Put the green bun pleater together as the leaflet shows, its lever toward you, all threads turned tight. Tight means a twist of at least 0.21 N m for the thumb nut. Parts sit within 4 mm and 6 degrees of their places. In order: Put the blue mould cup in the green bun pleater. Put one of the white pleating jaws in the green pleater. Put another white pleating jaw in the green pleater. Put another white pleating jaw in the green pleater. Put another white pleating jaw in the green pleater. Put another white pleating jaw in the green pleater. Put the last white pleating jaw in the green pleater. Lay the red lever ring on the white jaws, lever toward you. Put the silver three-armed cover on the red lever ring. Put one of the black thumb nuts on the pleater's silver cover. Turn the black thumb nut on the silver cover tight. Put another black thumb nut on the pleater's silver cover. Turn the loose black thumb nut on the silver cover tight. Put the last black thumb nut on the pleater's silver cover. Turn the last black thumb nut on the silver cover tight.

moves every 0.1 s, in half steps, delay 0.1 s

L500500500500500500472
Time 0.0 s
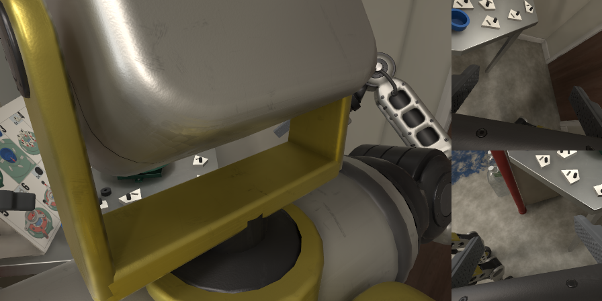C526 R528569391425566498497500600110e602580350 L427562329541557572590464477110e391586246

R487506498501500504500 L506500504
R470516497501500508500 L512498513
R448528494501500516500 L522494522
R429538489501502523500 L531494532
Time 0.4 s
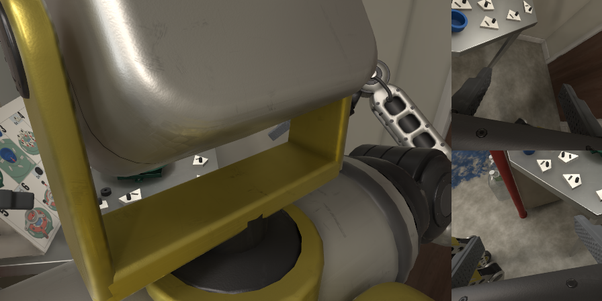C526 R523571391422563498497500600110e601582349 L429561331541557571590464477082e391586248

R419544482500502527500 L537492537
R417544476502502531500 L537490537
R421544469502502533500 L537490537
R426542460502502533500 L537490537
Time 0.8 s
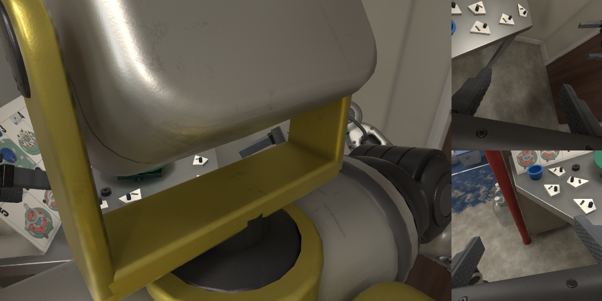C526 R505581387411545499499498600110e596593343 L437560339541557571590464477082e390584259

R434538452503502535500 L534490533
R443534445503502535500 L533490530501500502500
R455530437501502535500 L530488528
R465528431501502535500 L527486527
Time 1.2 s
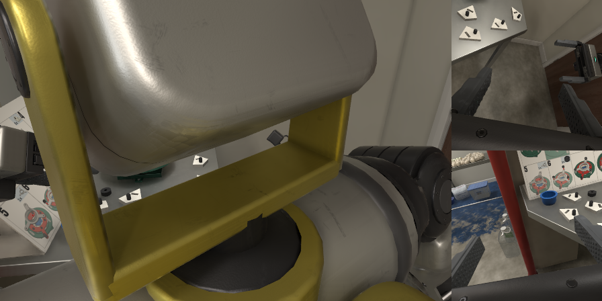C526 R491589376402521501501496600110e587607327 L445557346540557571591465477082e391582271

R476524424502502533500 L524486522
R484518417502502533500 L521488519
R494514414502502533500 L518488517498500501500
R504510413502500533500 L517486513
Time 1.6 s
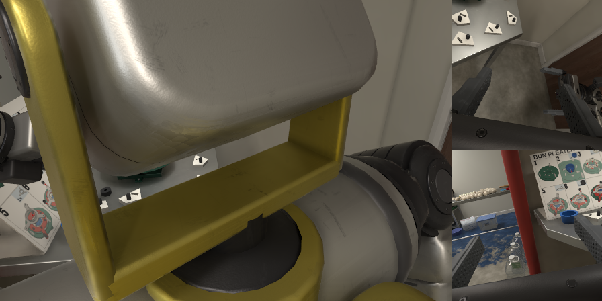C526 R487593358400494504504496600110e578610299 L450555351540557571591465477082e393579280

R509506424502500527500 L513490508
R510502440502500518500 L508492506
R507500462502500512500
hold
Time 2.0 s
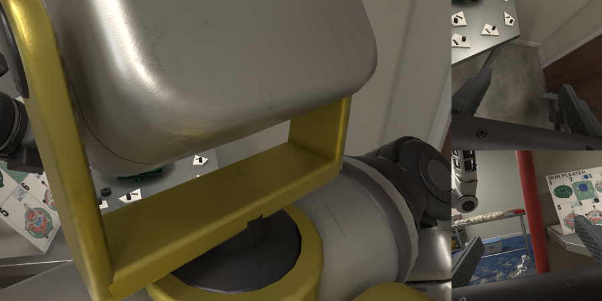C526 R488594343403477505506496600110e572603276 L452552353540558571591465477082e394576285

hold
hold
hold
hold
B501500496
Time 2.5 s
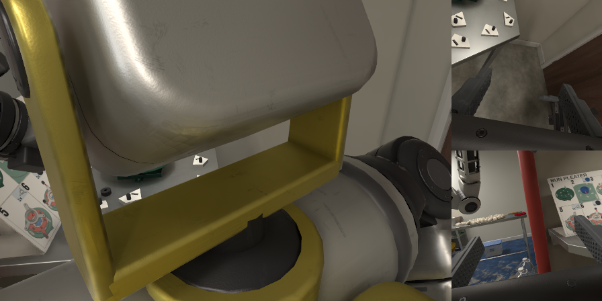C526 R488595343403475504506495600110e571602274 L452552353540558571591465477082e394576285

B503500489
B504500481
B506500474
L503500501 B507500467
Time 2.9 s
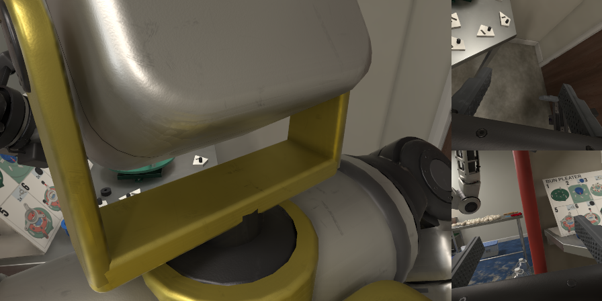C526 R490595344403475508510495599110e570602273 L455552356543558569590465473082e393576289

B509500461
B510499455
B512499448
R502500499 B513499443
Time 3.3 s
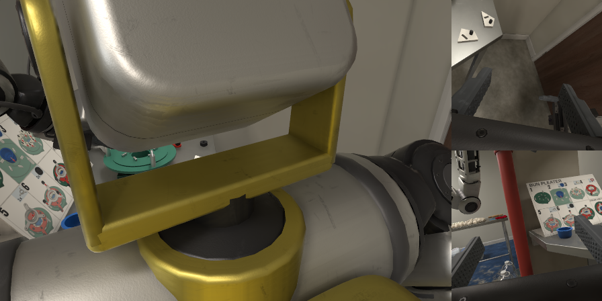C526 R497595349405475521522495597110e568602269 L464552366552558563586465462082e394576306

B514499438
B515499433
B516499429
B517499426
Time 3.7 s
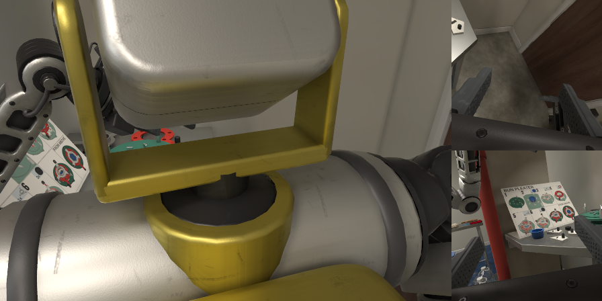C526 R509595355411475539541495591110e563601263 L479552378563558552577465446082e399576332

B518499423
B518499420
B518499418
L502500499 B519499418
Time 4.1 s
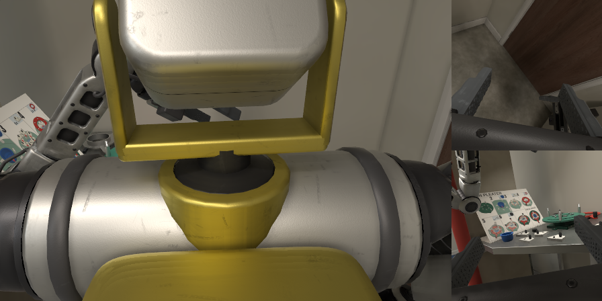C526 R524595359423476559562495579110e555601256 L501552388573558535561465429082e412576362

B519498418
B519498418
B518499419
B518499420
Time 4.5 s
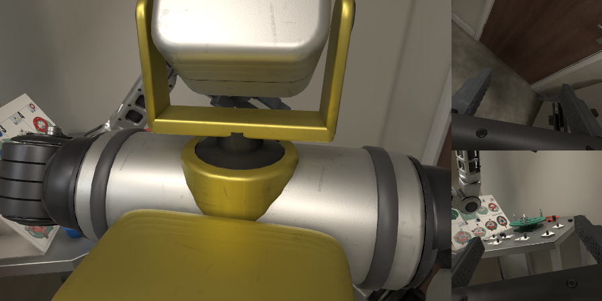C526 R543595359443475578581495558110e542601251 L529552393580558513539465415082e439576397

R500500500 B517499423
B517499426
B516499429
B515499433
